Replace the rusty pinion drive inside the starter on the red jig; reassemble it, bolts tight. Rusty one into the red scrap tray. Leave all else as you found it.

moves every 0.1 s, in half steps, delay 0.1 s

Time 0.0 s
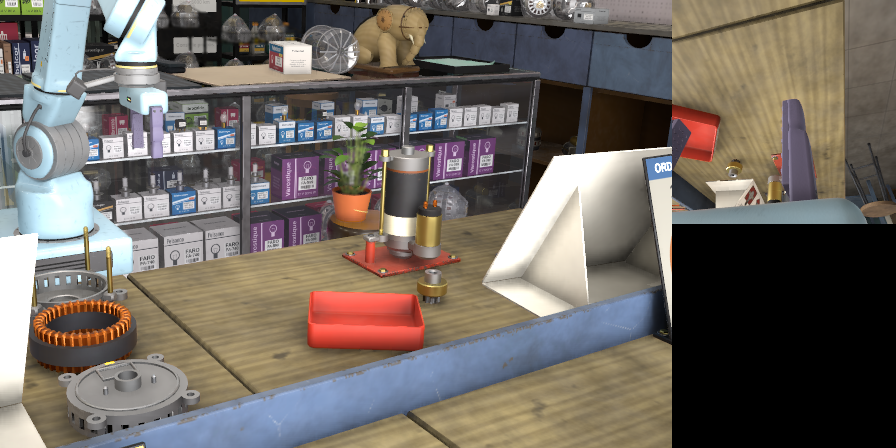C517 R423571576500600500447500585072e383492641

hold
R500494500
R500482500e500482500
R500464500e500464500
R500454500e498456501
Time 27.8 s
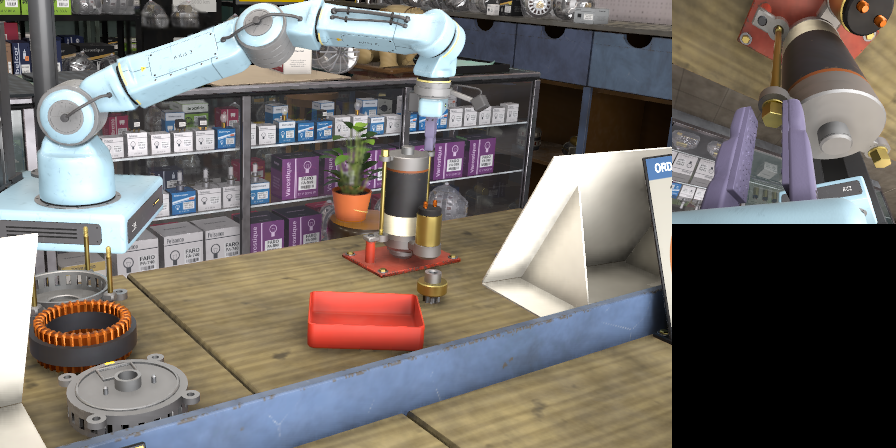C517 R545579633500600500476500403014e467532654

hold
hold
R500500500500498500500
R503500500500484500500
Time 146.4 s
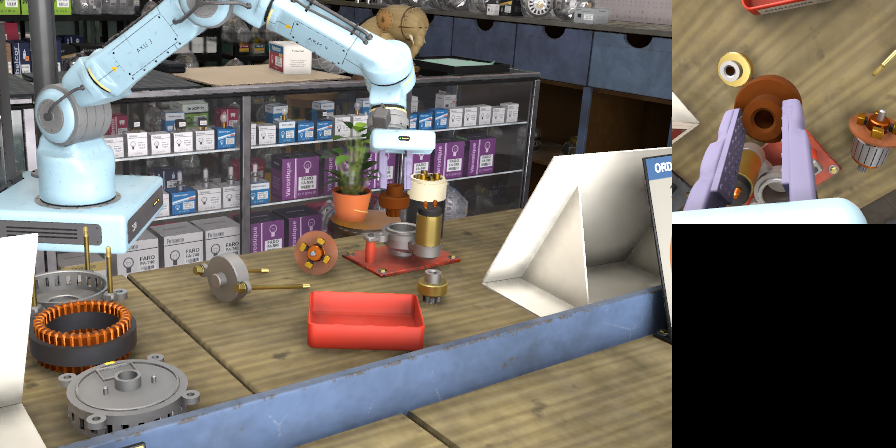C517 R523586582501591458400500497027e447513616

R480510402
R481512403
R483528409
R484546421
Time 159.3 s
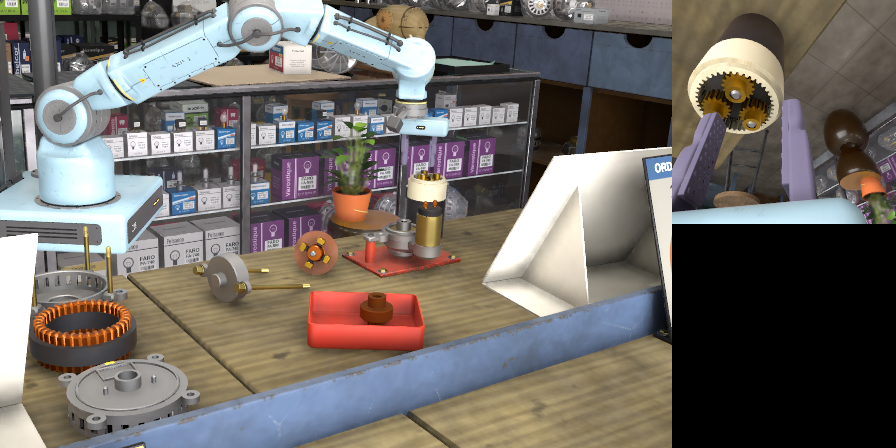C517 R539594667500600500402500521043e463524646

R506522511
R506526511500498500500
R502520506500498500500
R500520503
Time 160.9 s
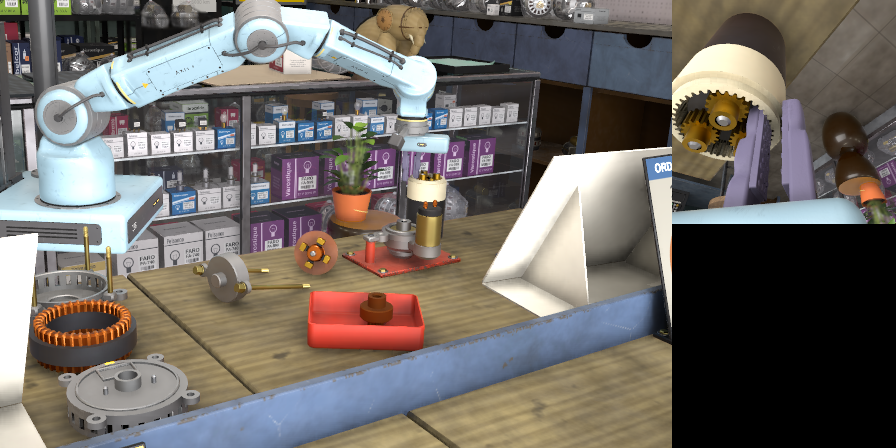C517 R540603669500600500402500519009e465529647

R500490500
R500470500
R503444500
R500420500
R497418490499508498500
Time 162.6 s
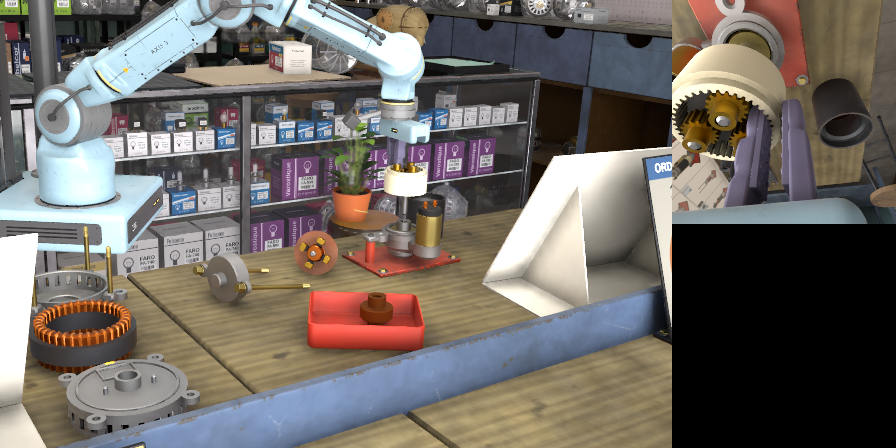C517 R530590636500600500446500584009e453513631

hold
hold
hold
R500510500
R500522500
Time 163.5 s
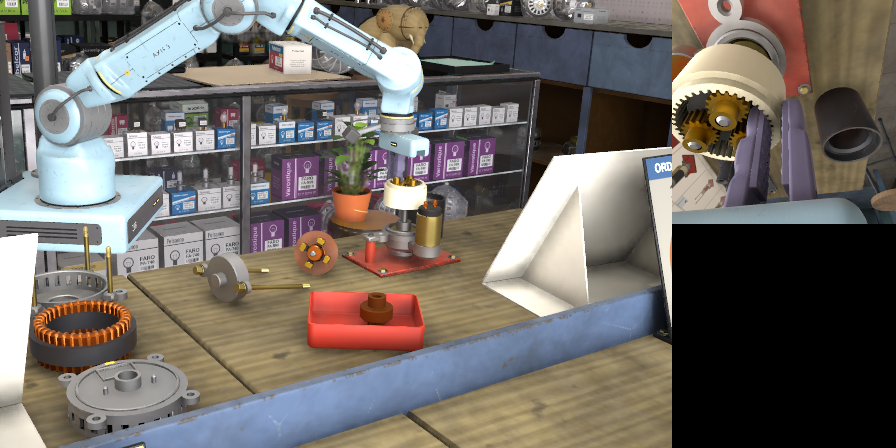C517 R530597636500600500446500584009e454516630

R500532500
R499532498
R499526498
R499520498
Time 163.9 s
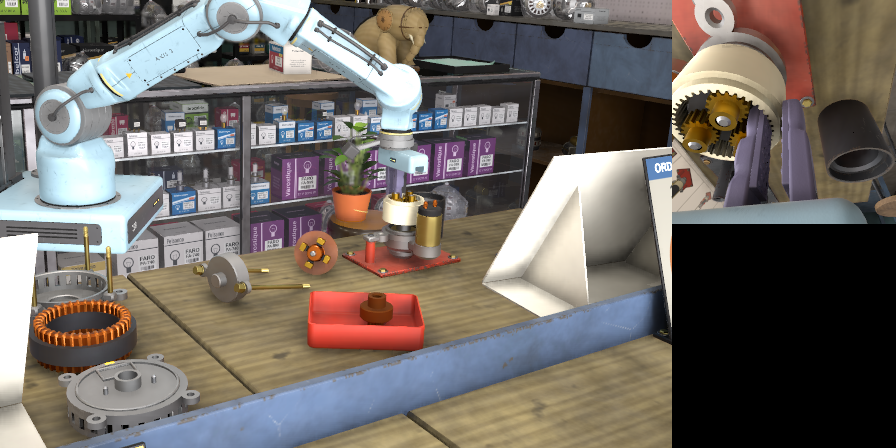C517 R530605636500600500447500585009e456519630

R500514500
R500512500
R500508500
R500502500500500500500
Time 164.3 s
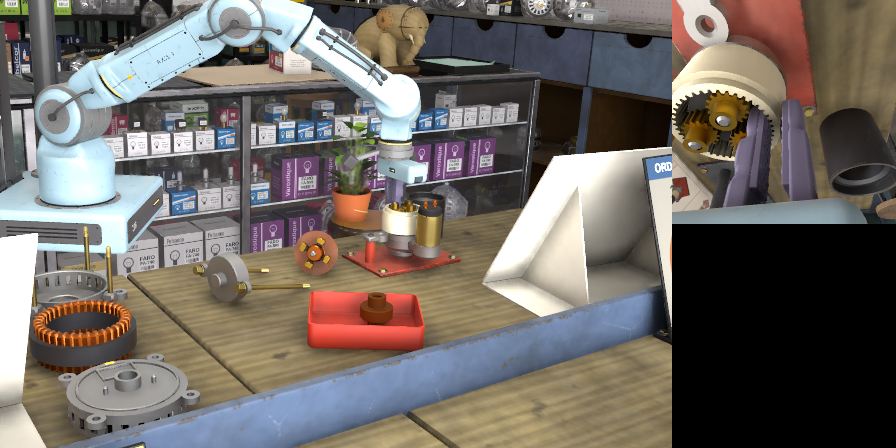C517 R530609636500600500447500585009e457521630

hold
hold
R498504501500500500510
R498504501500500500504
hold
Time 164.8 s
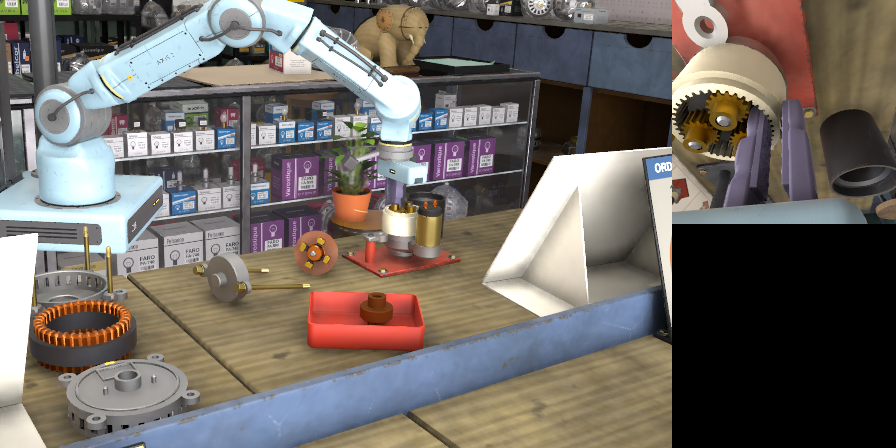C517 R530609635500600500447500585009e458521630

hold
hold
hold
R500492500
R498478501
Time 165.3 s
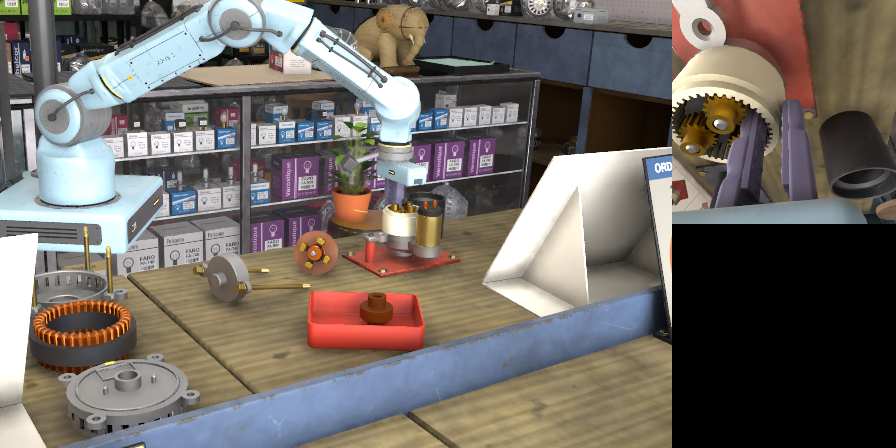C517 R530610636500600500447500585013e458521630

R500458503
R500442503500498500500
R504442515500490500500
R510458535500474500500
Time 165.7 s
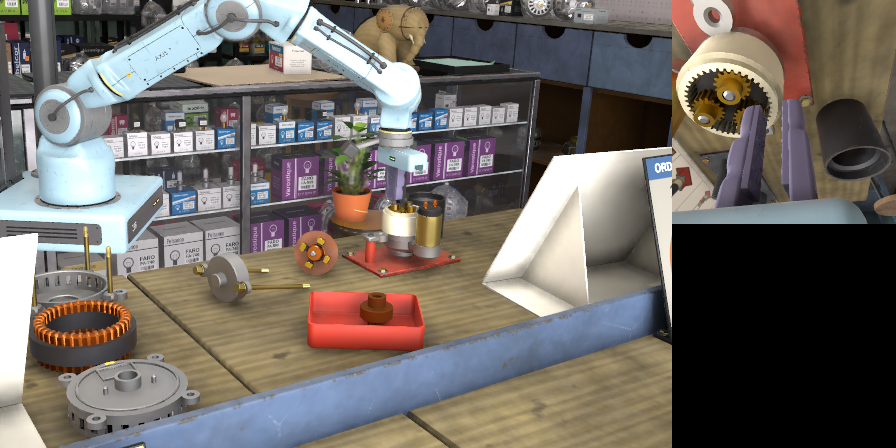C517 R530603636500600500447500585013e455517631

R517478558500460500500
R521500572500450500500
R522514581501442502500
R525518587501438502500
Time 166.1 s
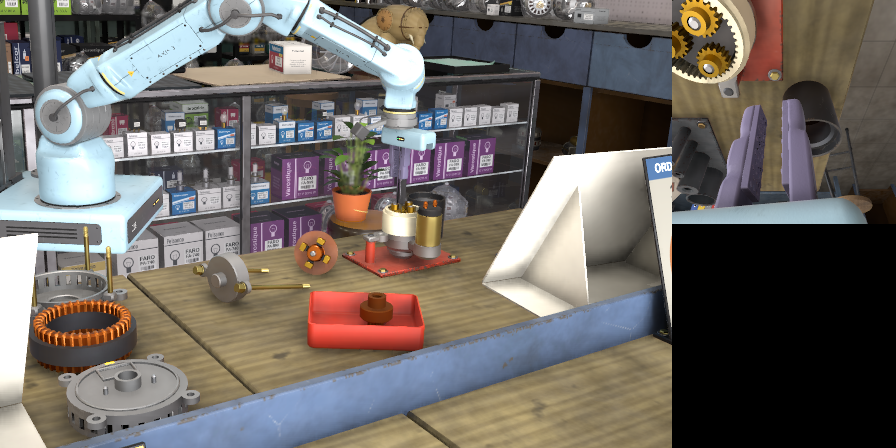C517 R532596647500600500426500567013e457517636

R522522581500442500500
R518528569499452498500
R513532546500468500500
R507536525500482500500
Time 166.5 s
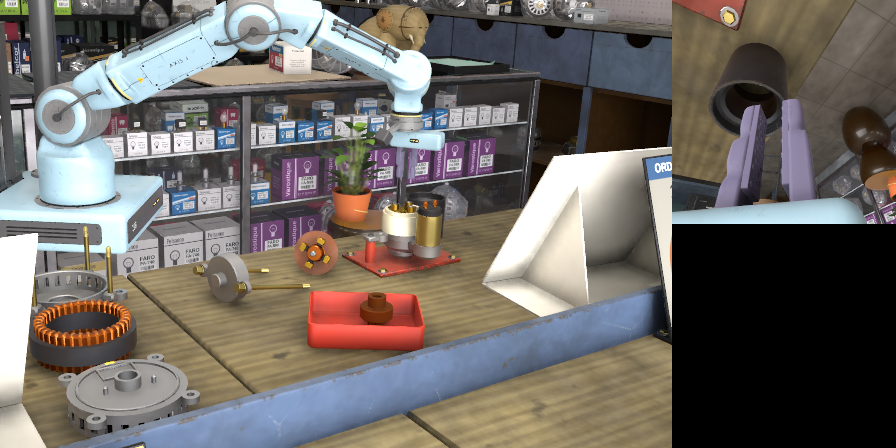C517 R537601664500600500405500531013e462524644

R502528509
R500512503502498499500
hold
hold
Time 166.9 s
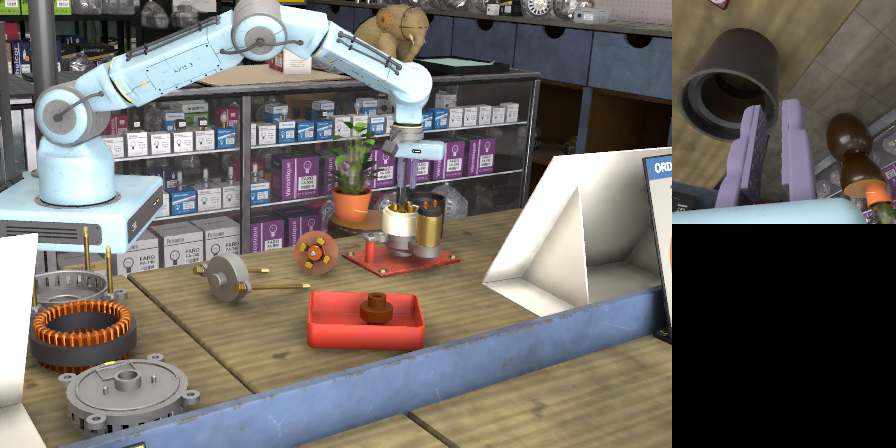C517 R538606668500600500403500523013e464528645

R505514506500500500511
R510528513
R509540511
R505542504e513530497
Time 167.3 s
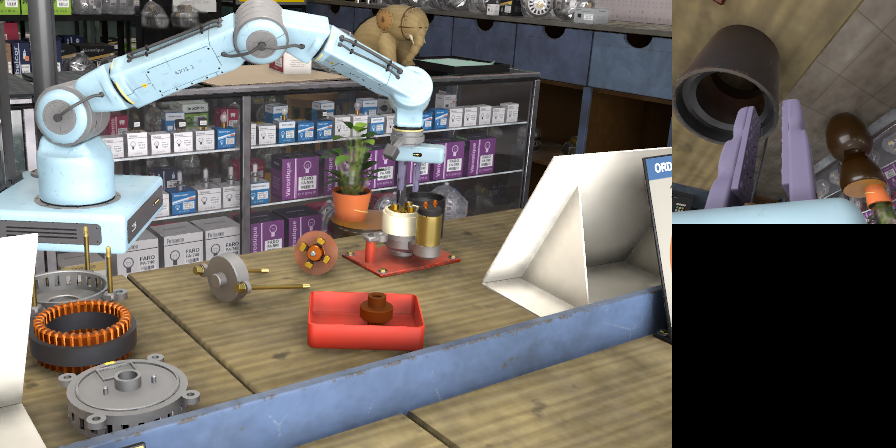C517 R539609669500600500402500522023e466530646

R504536499
R506524498
R503512500
hold
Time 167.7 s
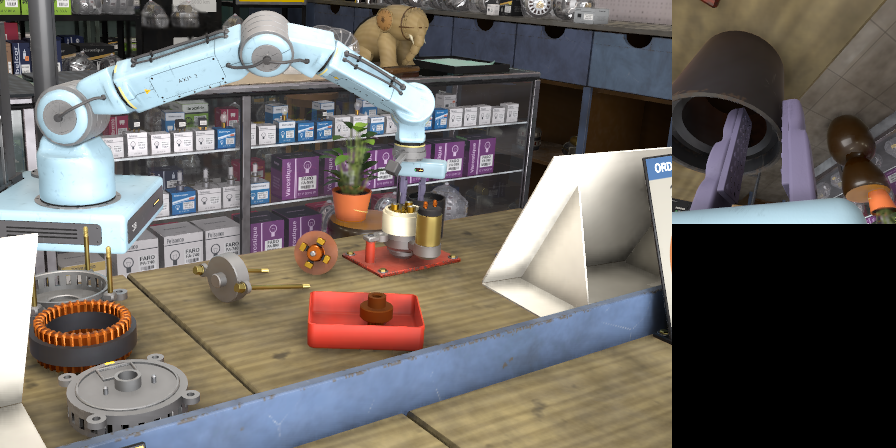C517 R540617669500600500402500522024e468536646

hold
hold
R500498500500500500476
hold
R500500500
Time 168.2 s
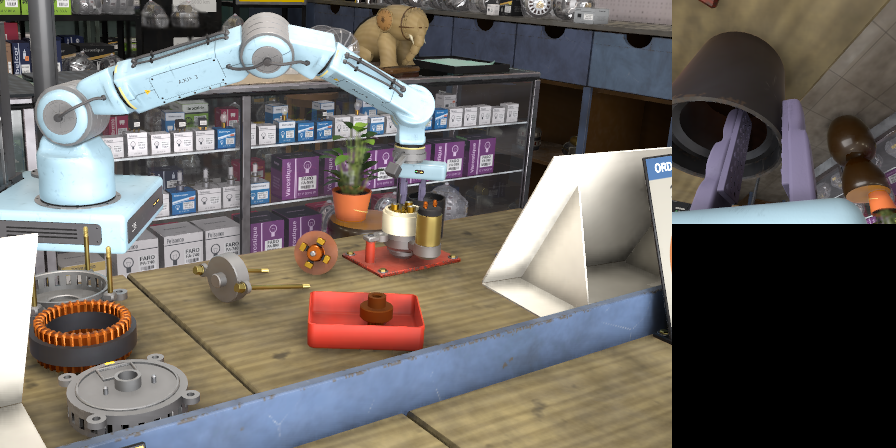C517 R540617669500600500402500522023e468536646

hold
hold
hold
R500492500
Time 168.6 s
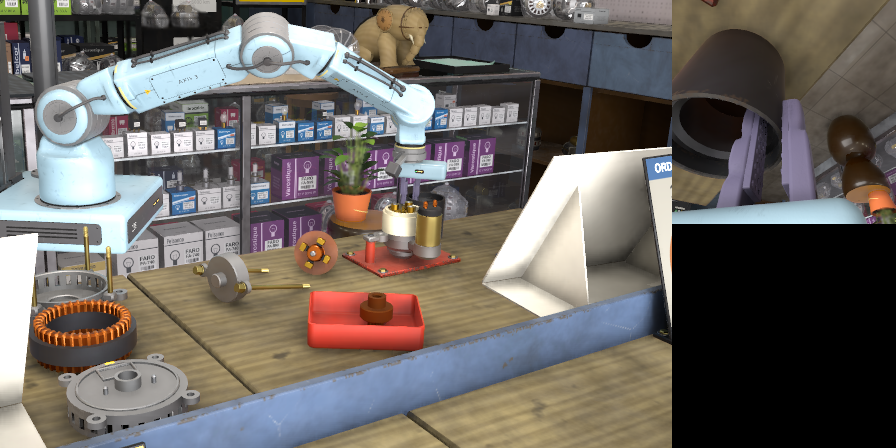C517 R540617670500600500402500522012e468536646

R500474500
R499448496
R498422491
R494404479
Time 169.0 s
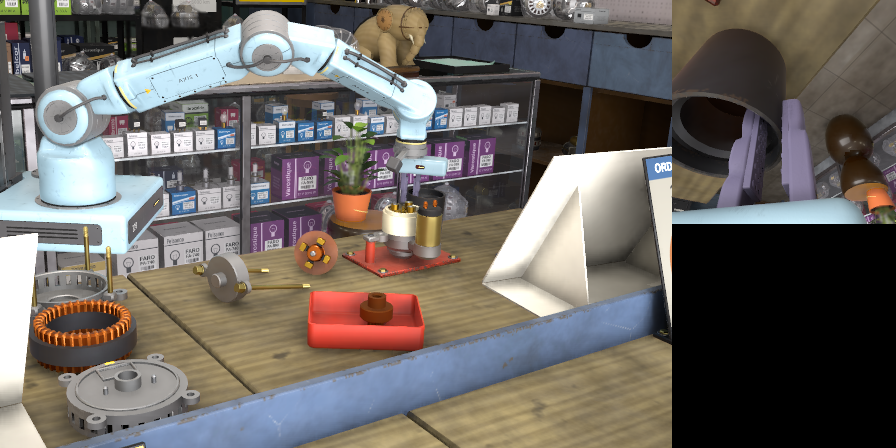C517 R540613669499600500402499522012e467534646

R489404466
R482414448
R476430433
R472444421
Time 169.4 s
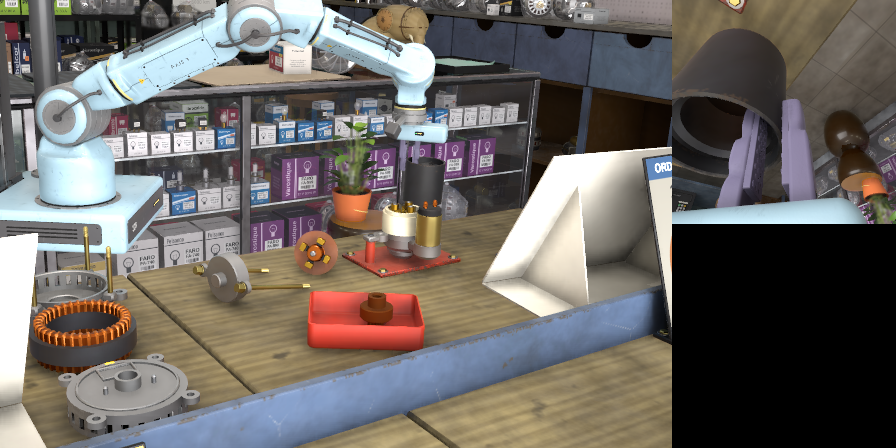C517 R537595662499600500402499522012e461523643

R468458416
R468464413
R471468416e465470449
R472476425
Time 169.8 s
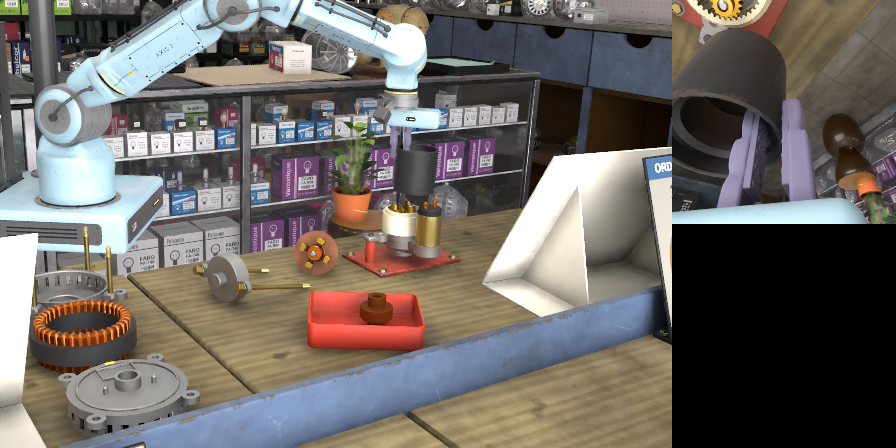C517 R531586644499600500402499522012e453514632

R474486434
R482500453
R492516476
R498520491
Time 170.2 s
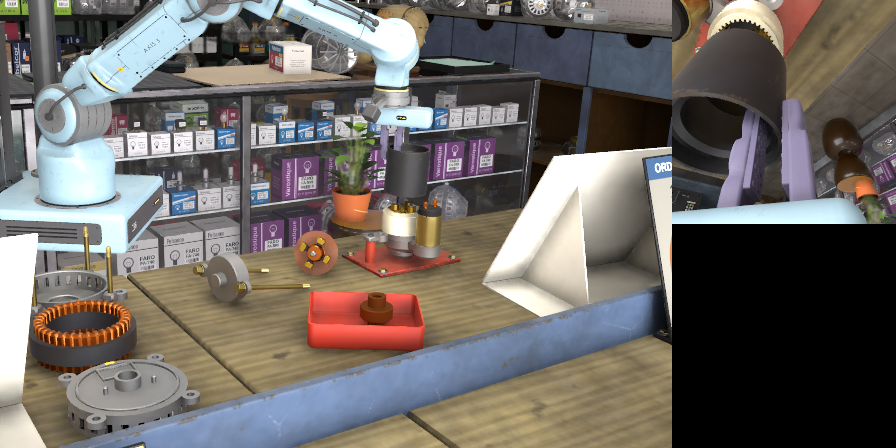C517 R526584630499600500402499522012e448510624

hold
R499496498
hold
hold
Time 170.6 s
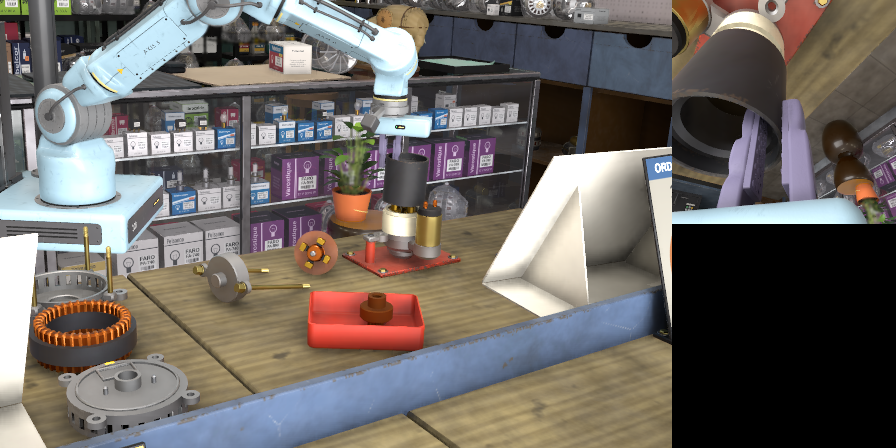C517 R525587629499600500402499522012e448511623

R501498502502502493500
R501504502504502489500
R500510500
R498514501
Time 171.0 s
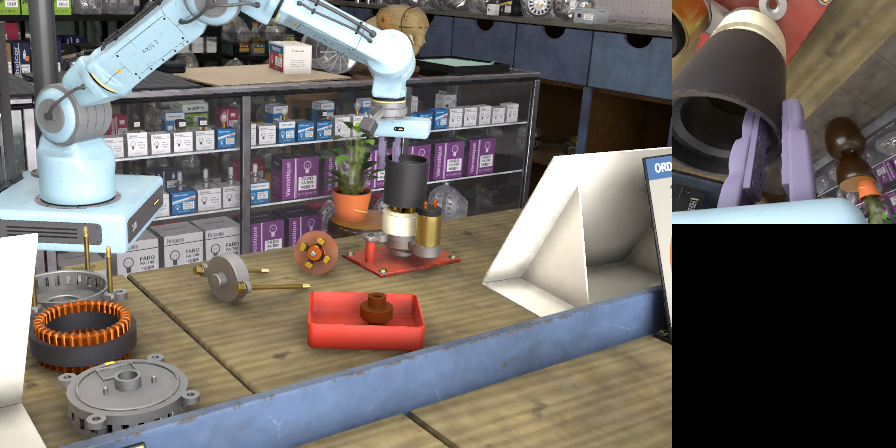C517 R525589629502600502403502523012e448511622

R500514503
R500512500
R500506500499500496500
hold
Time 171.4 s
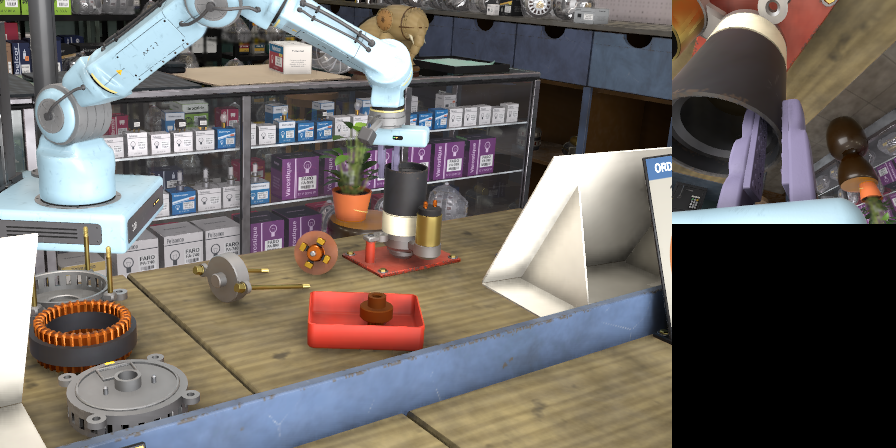C517 R525593629503600502403502523012e448512621

hold
hold
R500502500501500502514
hold
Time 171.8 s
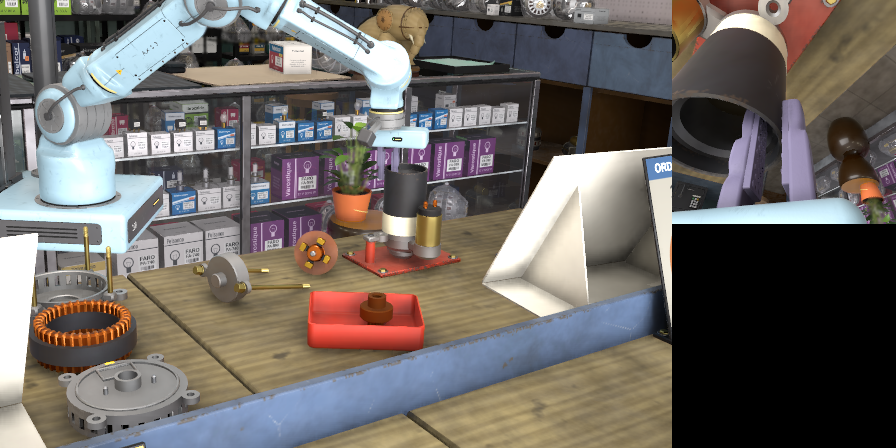C517 R525593629504600502403503523012e448512621

hold
hold
R497492500
R496478501
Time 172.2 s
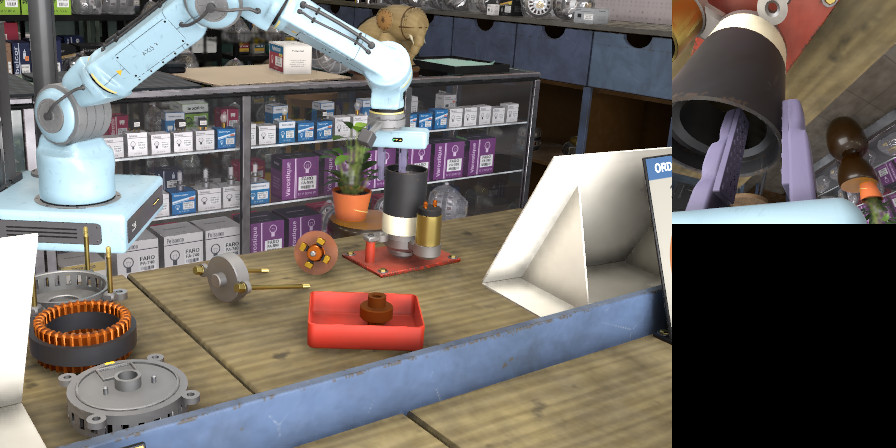C517 R525593629503600502403502523026e448512621

R496458501
R497440500
R492440493502500499500
R481458479506500498500
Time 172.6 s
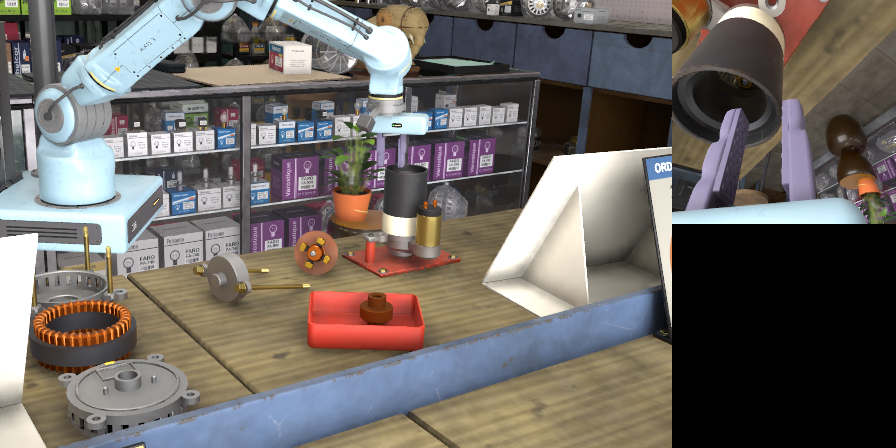C517 R525585629503600502403502523026e446509622

R467486464509500498500
R454516454512498499500
R444536447516500498500
R437546435519500498500
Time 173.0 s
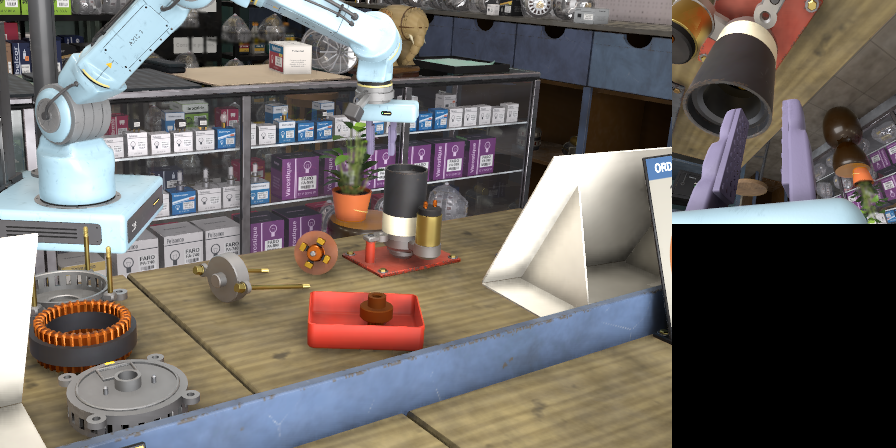C517 R518581623505600508403503522026e439504616

R435548432519500498500
R434548435516500498500
R433550436518500497500e447520425
R434548435518500497500e447528425
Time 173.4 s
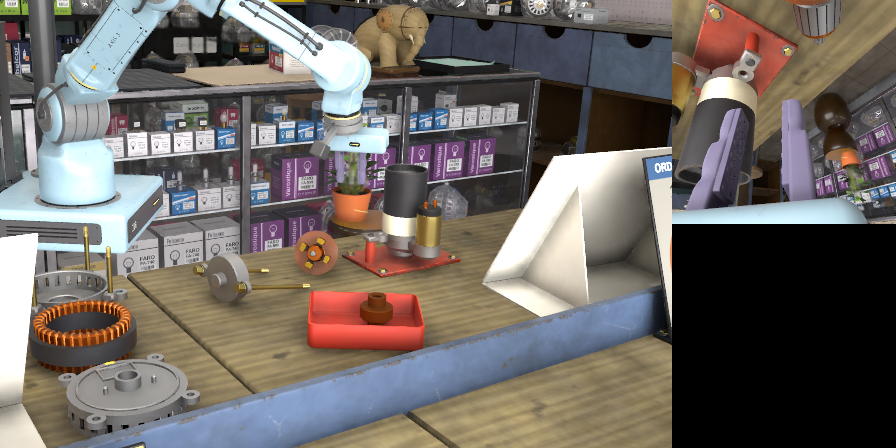C517 R504591608506598521403501523026e428505601

R439548438516500498500
R448546449514500499500
R462546464510500500500
R481546479504500499500
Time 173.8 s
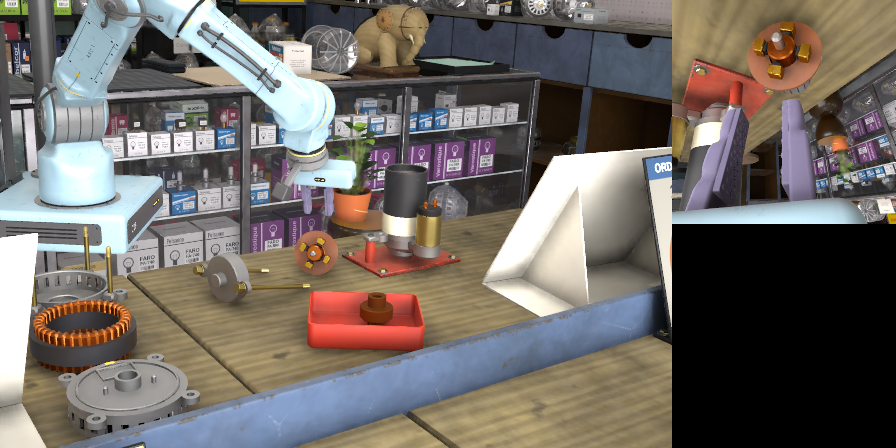C517 R491602595508594533403500523026e418512587

R494534492
hold
R499502498500500500500
hold
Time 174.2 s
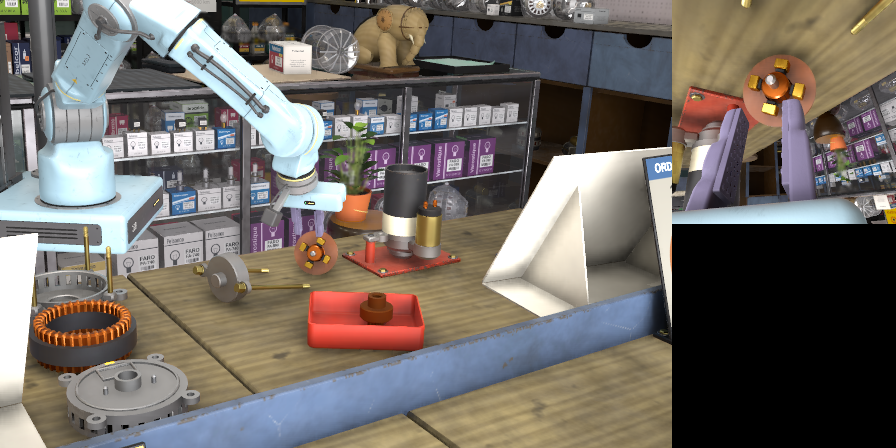C517 R488609592508593535403500523026e417516583

hold
R505514509
R509528518500498500500
R511540524
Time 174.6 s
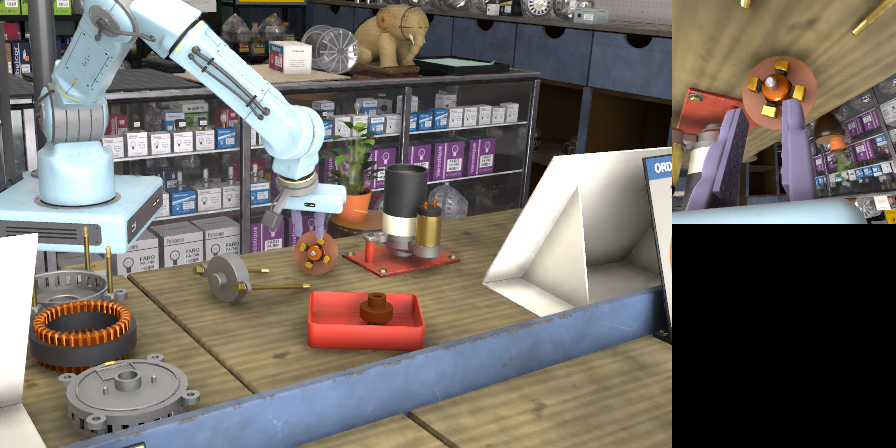C517 R489610593508593535403500523026e418516582

R511542524500498500500
R510538520500498500500
R507532512
R506524505
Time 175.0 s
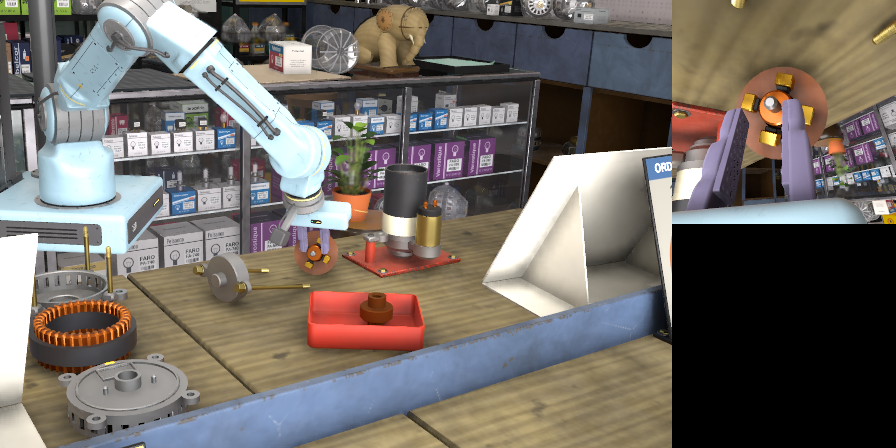C517 R491620598507593535402500521026e423521582

R505518504
R504510502
hold
hold
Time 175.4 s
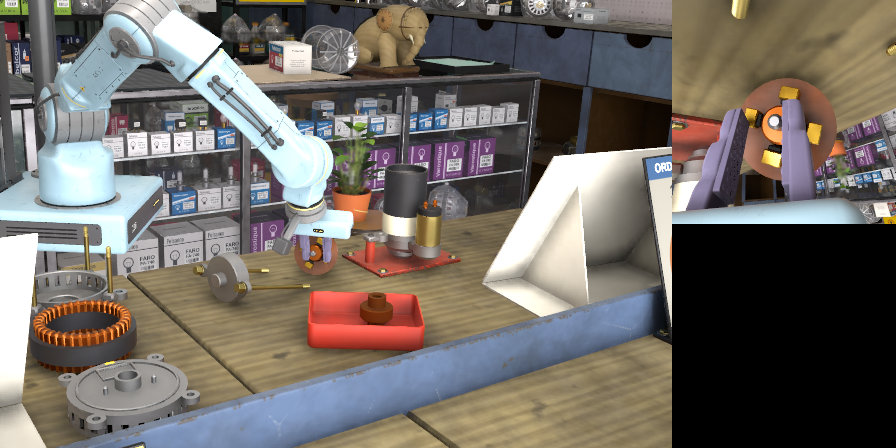C517 R492623599507593535402500521026e425524582

R500500500500500500474
hold
hold
hold
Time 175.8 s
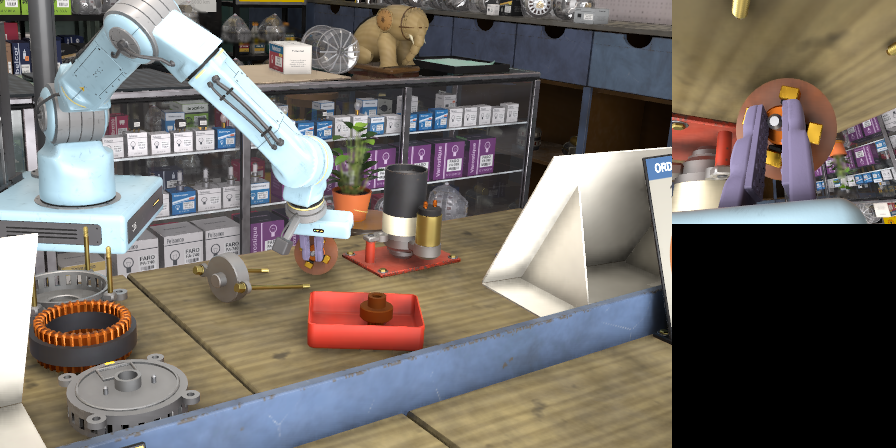C517 R492623599507593535402500521010e425524582

hold
hold
R500498500
R502492503491500502500
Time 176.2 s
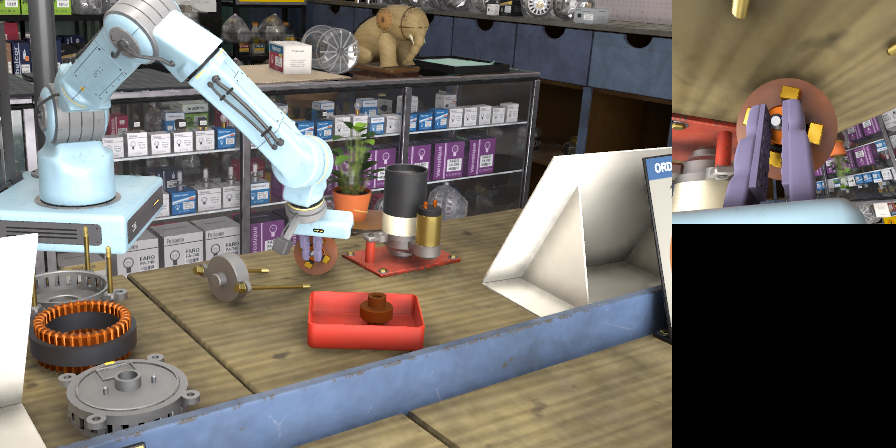C517 R492623599507593535402500521009e425524582

R503484508480500503500
R503478513474498505500
R503476513472498506500
R504472515466500509500
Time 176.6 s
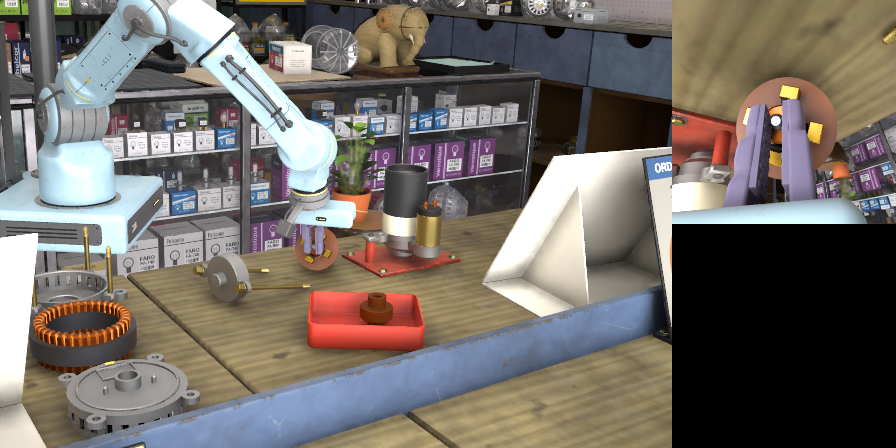C517 R493620601504598521402500520009e429517590

R504466522459500509500
R506462528456500509500
R506462531455500510500
R509462534453500511500
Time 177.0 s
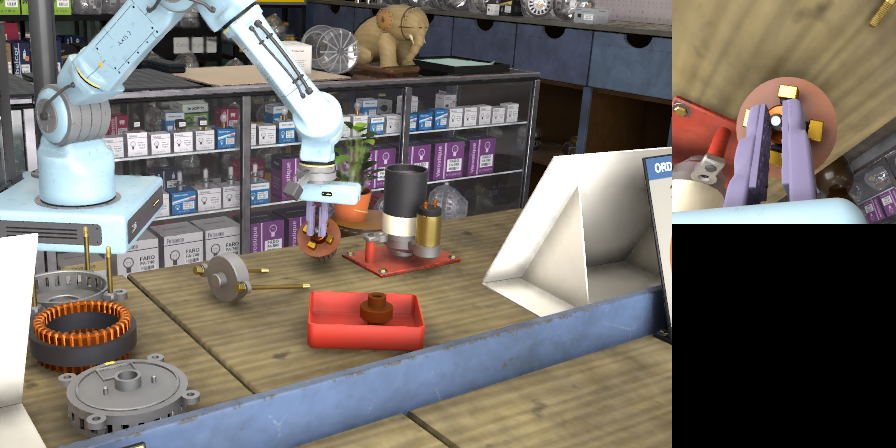C517 R494613605498599490402500521009e436506610

R508466537453498511500
R508470539452498510500
R509472544452500510500
R510478545453500511500
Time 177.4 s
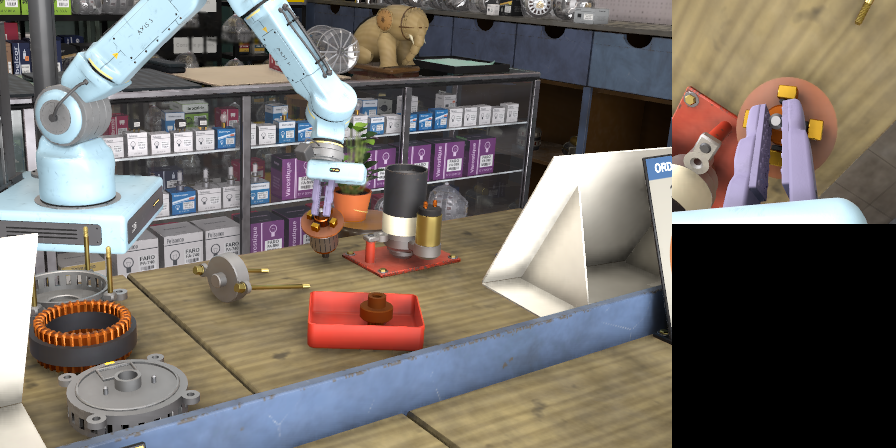C517 R495607612492591460402500520009e443501635

R511482544453500511500e536524589
R511486547455500510500
R510484543456500509500
R509462534466500506500
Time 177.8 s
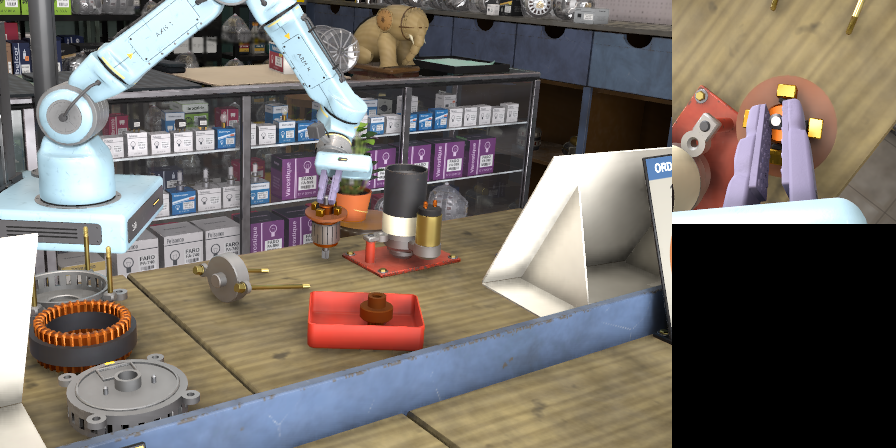C517 R497603622485571431402500521009e451506655

R506438524480500503500
R502414509491500502500
R501400504
R507392499499498498500
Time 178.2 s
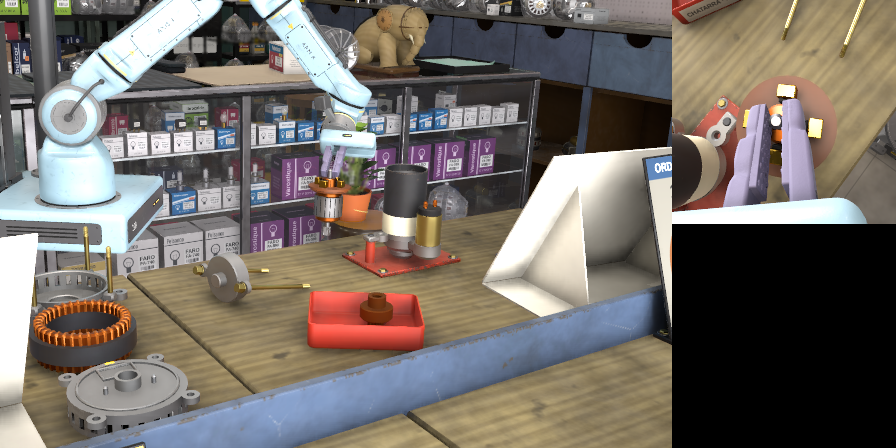C517 R498591627483558420402500520009e449505665

R517390499499494498500
R532394498498490501500
R550400496498486501500
R570414496499480498500
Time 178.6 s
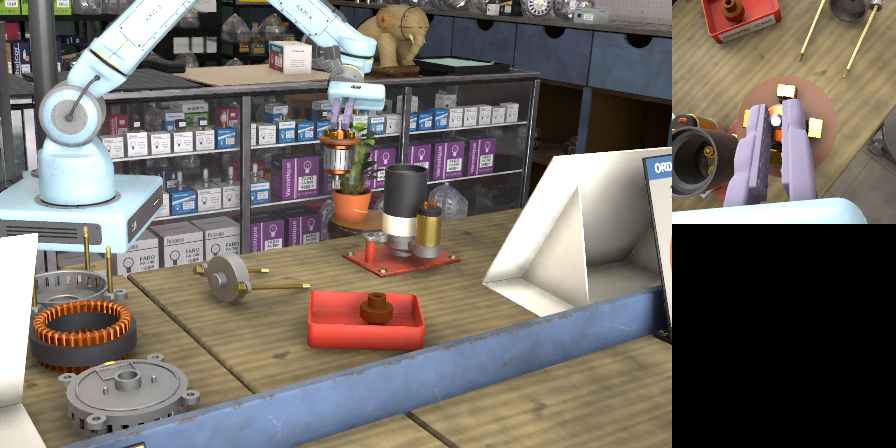C517 R503566627487558419401499515009e440496665

R582424495499476498500
R589434494499474498500
R594446493499472498500
R585478495498474501500
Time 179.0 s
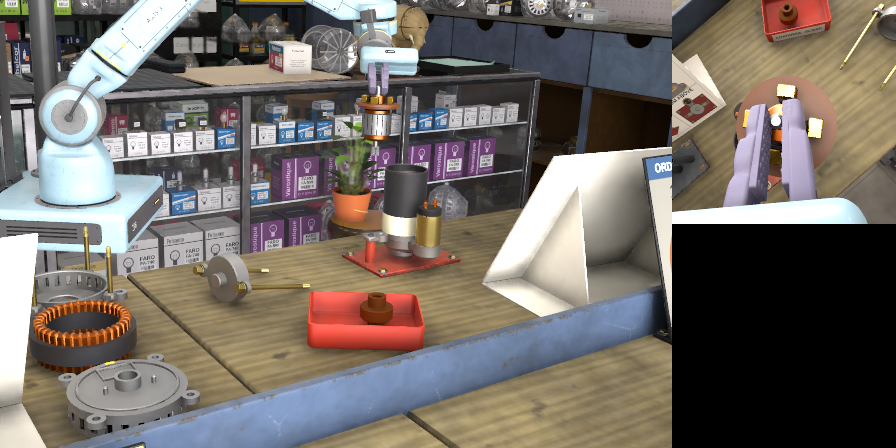C517 R519552626500558418400500500009e442497665

R573506496498478501500
R544530499500486500500
R517536499e515516491
R501524502
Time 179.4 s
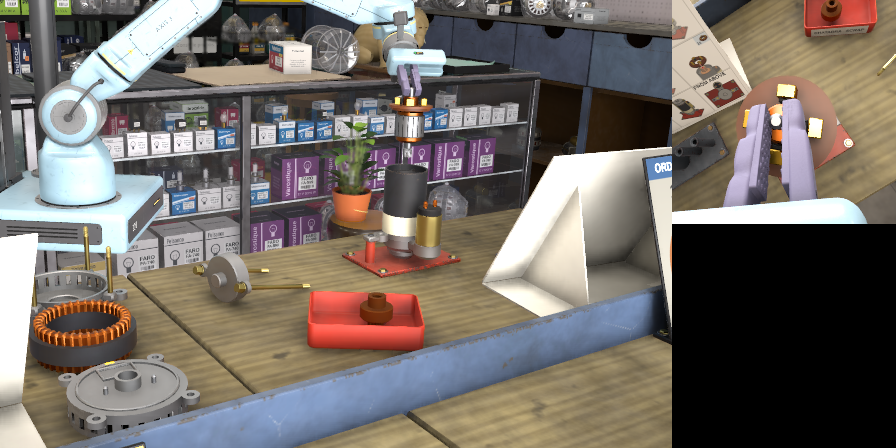C517 R534552625512558419401500485009e448504663

hold
R498498501
hold
hold
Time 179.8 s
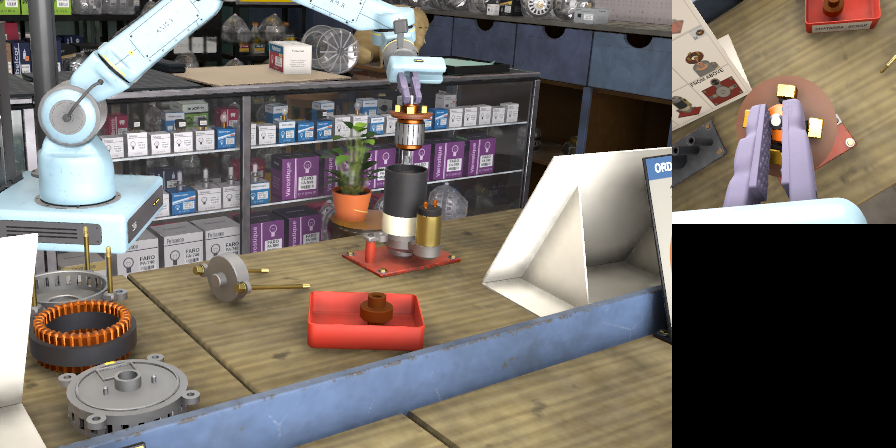C517 R534555625513558420401500484009e449505662

R498496501497500500500
R498496501499502498500
R500498503500508500500
R500500503503512500500
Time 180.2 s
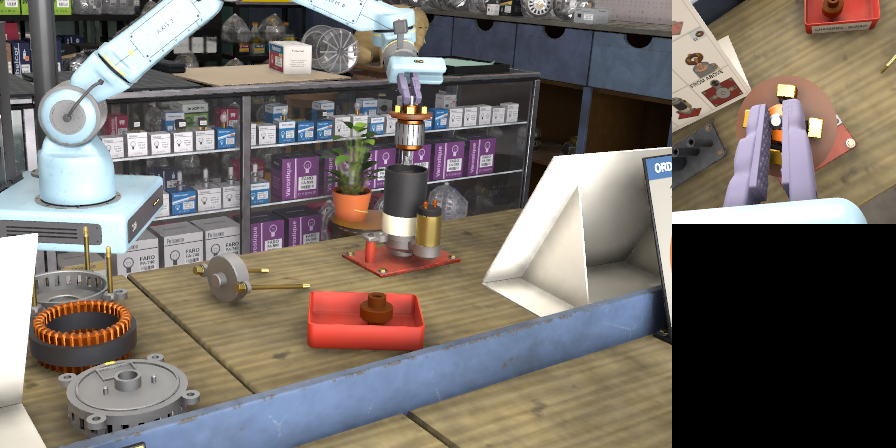C517 R534555625512558419401500486009e449505663

R499502506502512499500
R498506504502510499500
R497518502
R500530500
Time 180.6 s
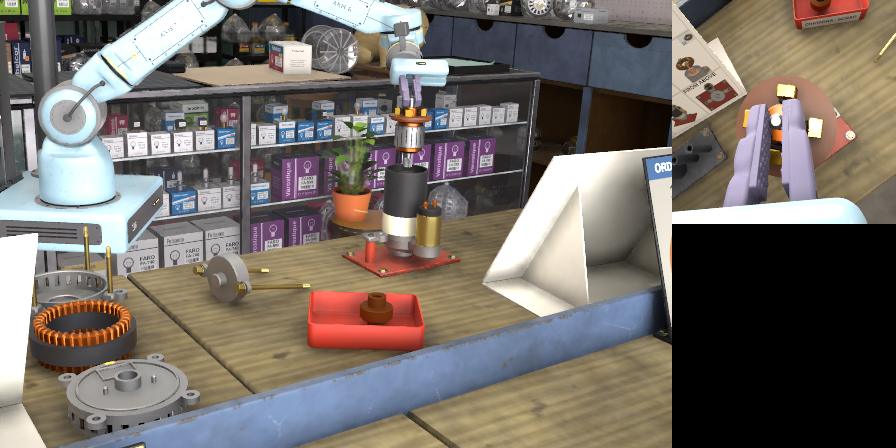C517 R534557626505559420400500494009e452508663

R500532500
R498532501
R497534502
R498534501
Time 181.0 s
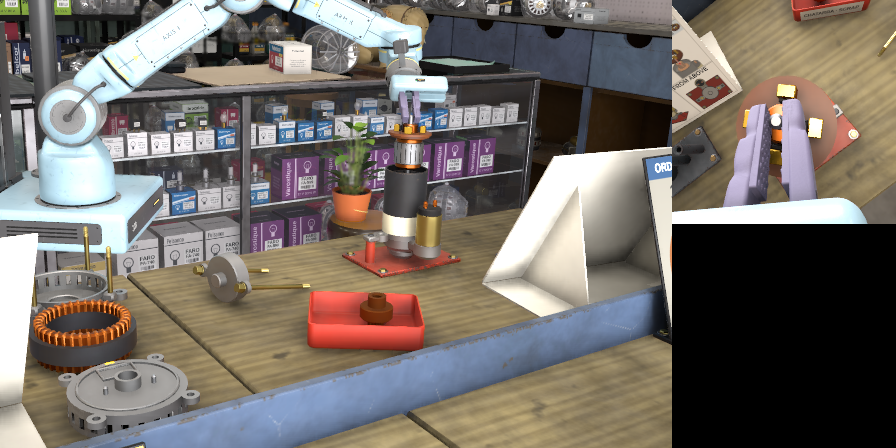C517 R534565625505559420400500494009e454510663

R498534501
R498534501
R498534501
R500532500
